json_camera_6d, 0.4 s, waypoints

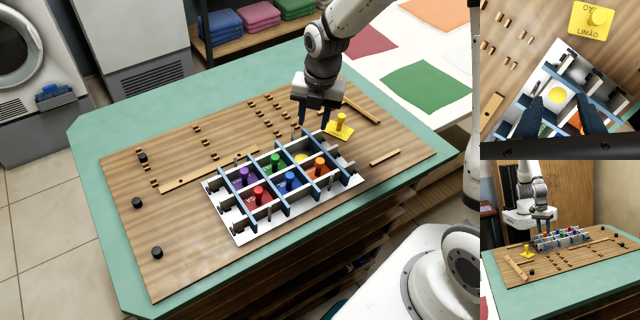R 174 -92 843, 4 63 77, 94 23 -24, 42. Base. Camera 719, -5 -64 -77
{"arm": {"position": [0.174, -0.092, 0.843], "rotation": [0.332, -0.738, 0.587, 0.942, 0.232, -0.242], "gripper": 0.042}, "base": [0.000, 0.000, 0.000]}

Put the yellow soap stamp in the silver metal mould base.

{"arm": {"position": [0.262, -0.138, 0.893], "rotation": [0.370, -0.729, 0.576, 0.928, 0.260, -0.267], "gripper": 0.042}, "base": [0.000, 0.000, 0.000]}
